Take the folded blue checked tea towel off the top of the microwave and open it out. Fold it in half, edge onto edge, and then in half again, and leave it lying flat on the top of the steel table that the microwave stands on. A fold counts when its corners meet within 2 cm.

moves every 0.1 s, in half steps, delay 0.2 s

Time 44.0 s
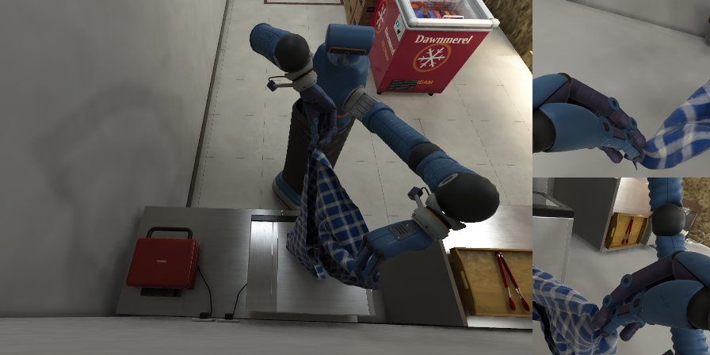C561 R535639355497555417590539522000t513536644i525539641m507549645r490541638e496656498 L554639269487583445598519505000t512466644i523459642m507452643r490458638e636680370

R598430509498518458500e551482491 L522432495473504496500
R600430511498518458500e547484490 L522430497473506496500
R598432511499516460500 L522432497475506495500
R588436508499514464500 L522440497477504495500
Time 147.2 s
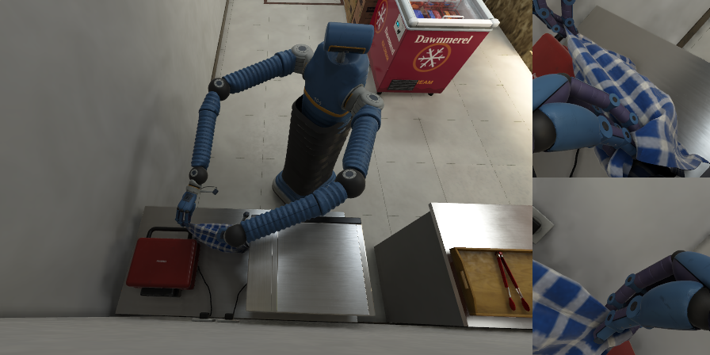C561 R405786345479579442477438425001t516527645i522545643m505543643r489542638e438735514 L462791330527596508594475477000t511462644i526454643m503450646r489456638e581717365

hold
hold
hold
hold
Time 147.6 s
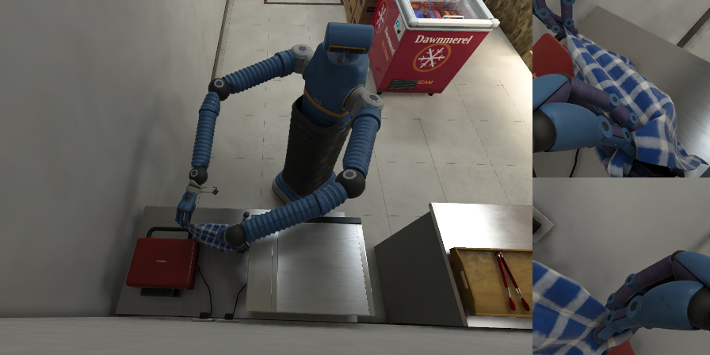C561 R405786345479579442477438425001t516527645i522545643m505543643r489542638e438735514 L462791330527596508594475477000t511462644i526454643m503450646r489456638e582717365

hold
hold
hold
hold
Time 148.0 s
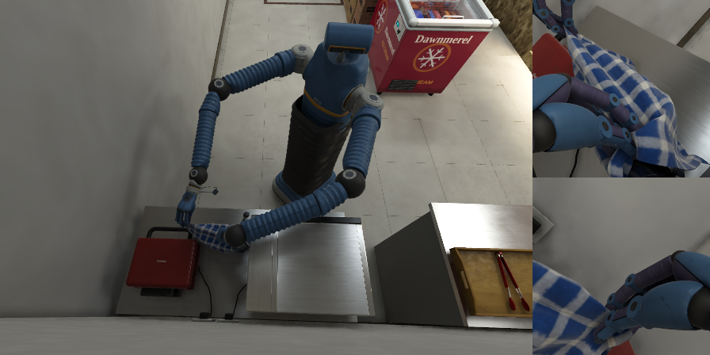C561 R405786345479579442477438425001t516527645i522545643m505543643r489542638e438735514 L462791330527596508594475477000t511462644i526454643m503450646r489456638e581717365

hold
hold
hold
R499506522 L499508522496500501500
R497516541e484538528 L498520543490500501500
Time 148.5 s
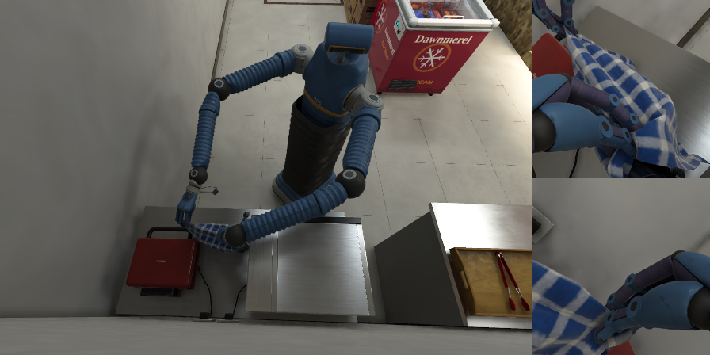C561 R405786345479579442477438425001t516527645i522545643m505543643r489542638e438735514 L462791331527596508594475477000t511462644i526454643m503450646r489456638e581717365

R495520555e476558544 L498522557484500504500
R496514559498500500500e476568550 L496514563481500507500
R498520563496500501500e478580560 L501520566479500507500
R496512561494500501500e482582561 L501512564477500509500
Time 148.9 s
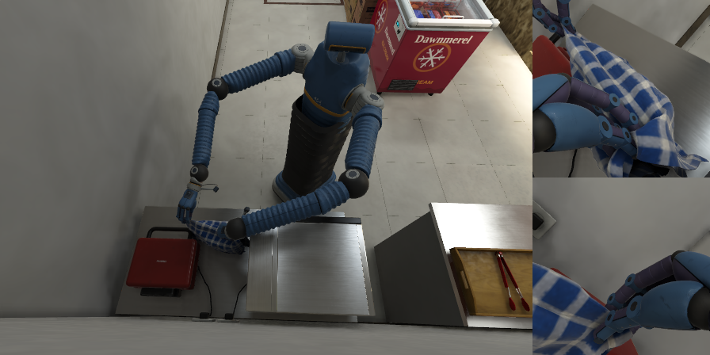C561 R405789349479579442477438425001t516527645i522545643m505543643r489542638e434741521 L462795335526596504594475478000t511462644i526454643m503450646r489456638e585714365

R500520563492498501500e488598558 L505518564475500509500
R500520561492500501500e498606557 L505518564473502510500e508486501
R500522561490500503500e506614556 L505520564473502512500e509510493
R502526556488500504500e515616552 L504524560473502512500e509522491
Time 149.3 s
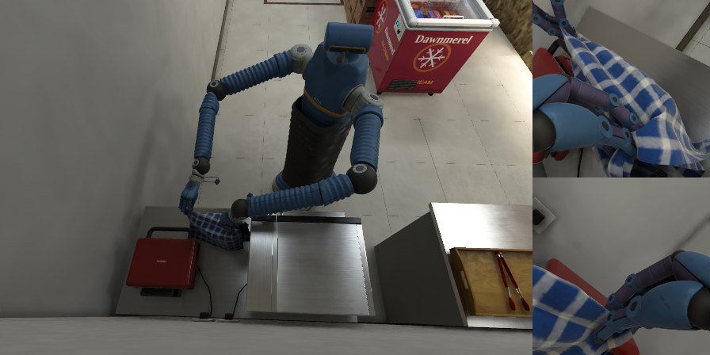C561 R405793363478576439477435427001t516527645i522545643m505543643r489542638e429759536 L461799349520597486596478483000t511462644i526454643m503450646r489456638e589706365

R501528552490500503500e524618545 L506524556473502512500e501524494
R500522546490500503500e529608534 L505518550477500509500e492512499
R500514530e523570517 L502510532487500506500e488506502
hold
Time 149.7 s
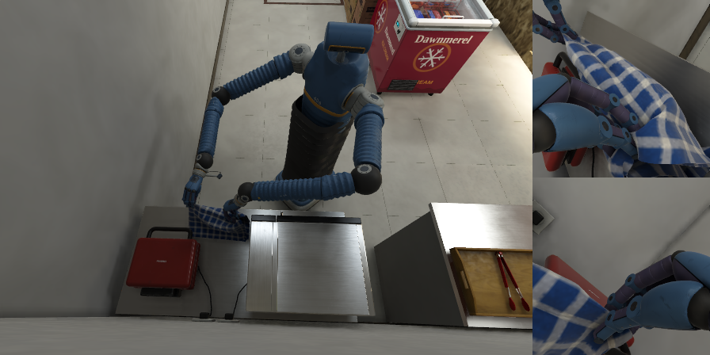C561 R405798375476572434479430431001t516527645i522545643m505543643r489542638e431782548 L461804361511594466597483485000t512462644i526454643m503450646r489456638e593707364

hold
hold
R502496502
hold
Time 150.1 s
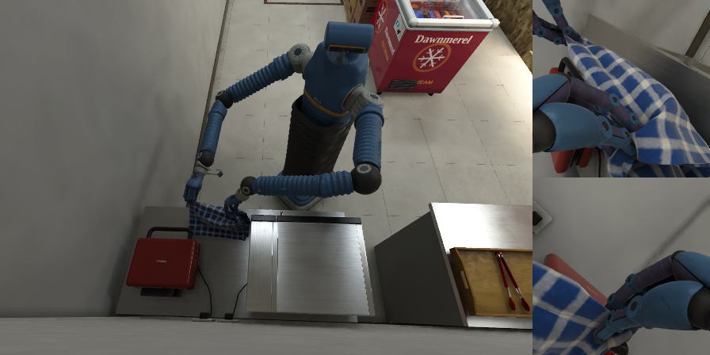C561 R404800378476570432480428433001t516527645i522545643m505543643r489542638e433791552 L461806364508592461598485486000t512462644i526454643m503450646r489456638e593707364

hold
R502508518496500501500e519542506 L505506520486502504500e492518497
R502520532490500503500e537584517 L507518537471502508500e491536493
R503530540488500504500e548598524 L506524546465502511500
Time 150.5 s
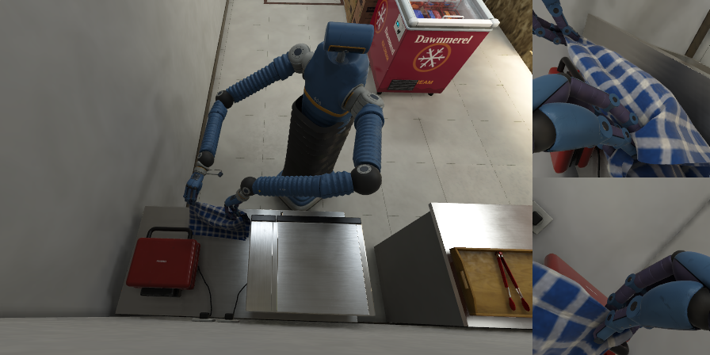C561 R405800378476569432480428434001t516527645i522545643m505543643r489542638e433791552 L461806364508591460598485486000t512462644i526454643m503450646r489456638e593707364

R504528542488500504500e550592524 L504524548463502513500
R502530544489500506500e550584526 L505526550463504513500
R502534546489500506500e550578528 L507530550463504513500
R502536546488500504500e550572528 L508532547463504513500
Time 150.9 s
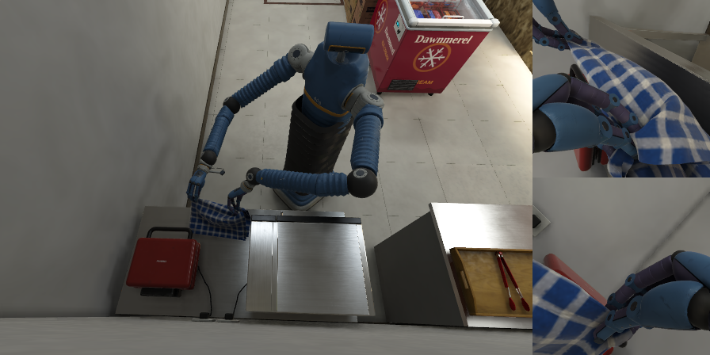C561 R405805385475564428481424438001t516527645i522545643m505543643r489542638e442809557 L462810371501581441599490488000t512462644i526454643m503450646r489456638e591712363

R504536544488500504500 L508532547463506513500
R506536542488502504500 L508532545465506513500
R505530536488502504500 L507528539471506510500
R503518522494500503500 L503516524483504506500
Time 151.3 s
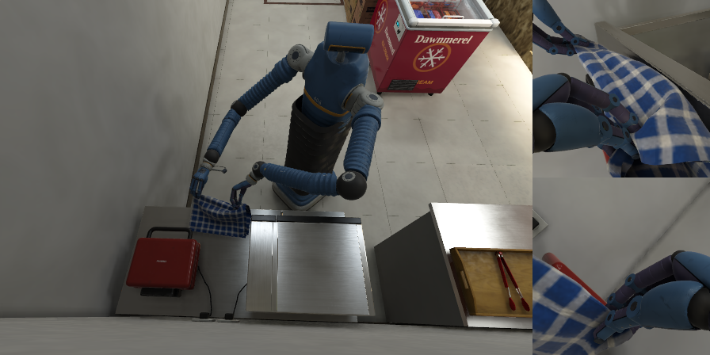C561 R406814395472557422484418446001t516527645i522545643m505543643r489542638e452825565 L463818381491560420599497486000t512462644i526454643m503450646r489456638e584720364

hold
hold
hold
hold
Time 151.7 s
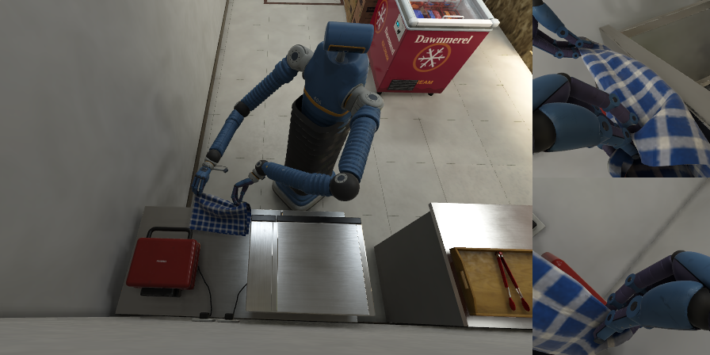C561 R406818399471553420485416449001t516527645i522545643m505543643r489542638e457831569 L463820385486550415599499484000t512462644i526454643m503450646r489456638e579726365

L502496502
R502496500 L504496501
R504496497 L504496499
hold
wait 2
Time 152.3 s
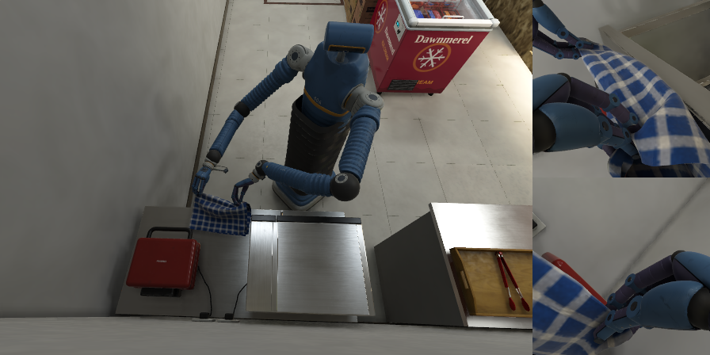C561 R406818398472554420485416449001t515527645i522545643m505543643r489542638e457831568 L463820385486550415599499484000t512462644i526454643m503450646r489456638e579726365

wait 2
R504512512496500501500 L506510513488500504500e488538502
R505528522492498503500 L508522527477502507500e480566503
R506538527490498503500 L509528533471502508500e465566511
R504534528490498503500e515518508 L506524531469502508500e458552518
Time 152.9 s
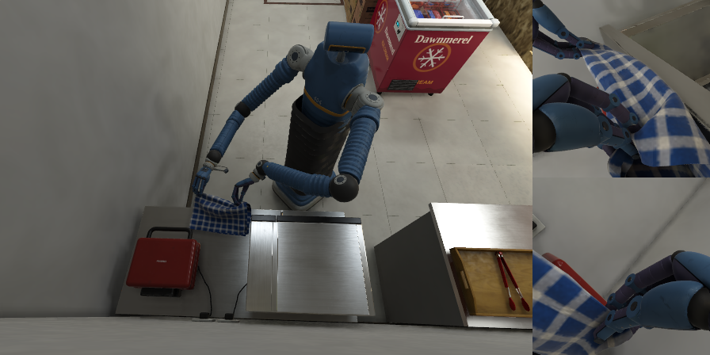C561 R407820400472552420485415450001t515527645i522545643m505543643r489542638e458832569 L464822386486546412599500484000t512462644i526454643m503450646r489456638e578728365

R506538527488498504500 L509528533471502508500e464564517
R503534526487498506500 L509524533471502508500e476574513
R507538523487498506500 L510524529473502508500e476568515
R507532521486498504500 L508522527477502507500e478556515
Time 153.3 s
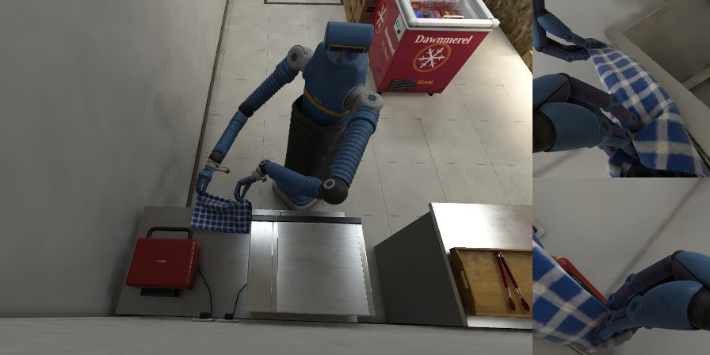C561 R407828405472545415489411457001t515528645i522545643m505543643r489542638e464837574 L465827392482525405598502482000t512462644i526454643m503450646r489456638e572741367

R506518513 L504512518484502504500e487538510
R501502506
hold
hold
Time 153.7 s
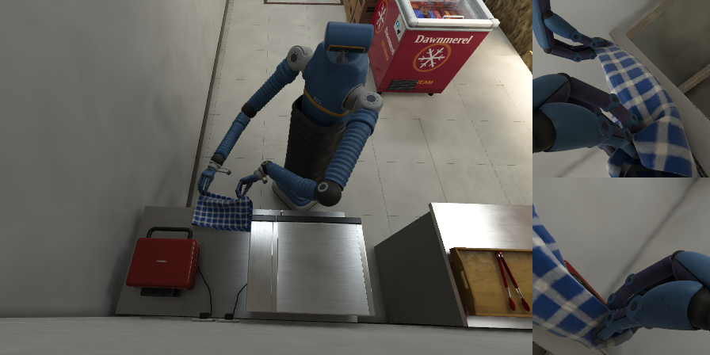C561 R408833408472538412491407463001t515528645i522545643m505543643r489542638e468842577 L466830397480511403598503480000t512462644i526454643m503450646r489456638e568752370

hold
hold
hold
L502498498
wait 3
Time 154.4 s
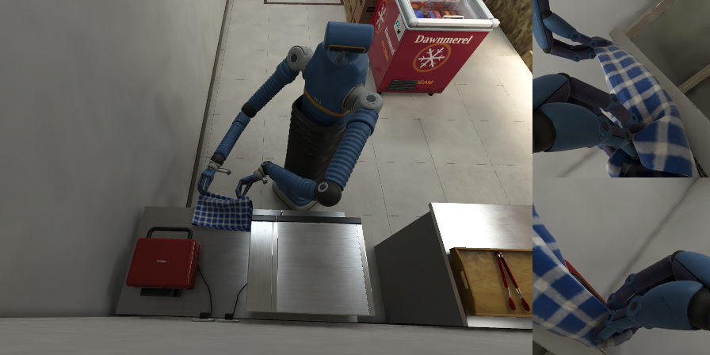C561 R408834408472538412491408463001t515528645i522545643m505543643r489542638e468842577 L465830396480511403598503480000t512462644i526454643m503450646r489456638e568753370

hold
L504496497514500498500
L503494494527500494500
L501492490533500493500
L501494490535500493500e534484483
L501496490535500493500e534482483
